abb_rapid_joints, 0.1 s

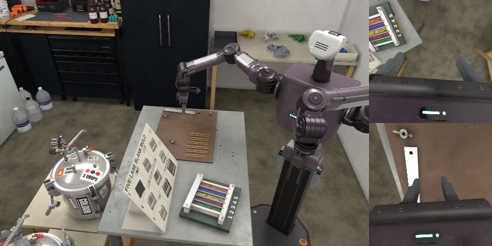R joints 80 117 -105 75 -68 11 104, 115 -717 68, 0 0 -100, 82 58 0, 43. L joints 146 14 -132 84 -76 56 146, 511 122 404, 0 0 -100, 0 100 0, 110. Torso joints 938. Base. Camera 1259 277 1162, -59 -51 -62, -65 76 -1
T_ROB_R: MoveAbsJ [80.0,117.5,-105.0,74.7,-68.0,10.7,103.5], vmax, fine, tool0;
T_ROB_R: g_MoveTo 43.3;
T_ROB_L: MoveAbsJ [146.2,13.8,-131.7,83.5,-76.5,55.8,145.6], vmax, fine, tool0;
T_ROB_L: g_MoveTo 110.0;
Set_torso [937.9];
Set_base [0.0,0.0,0.0];

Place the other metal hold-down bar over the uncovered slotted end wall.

T_ROB_R: MoveAbsJ [79.6,115.9,-106.9,66.3,-67.4,14.5,103.0], vmax, fine, tool0;
T_ROB_L: MoveAbsJ [146.1,13.8,-131.9,83.4,-76.4,55.8,145.5], vmax, fine, tool0;
Set_base [-0.1,-0.1,0.0];
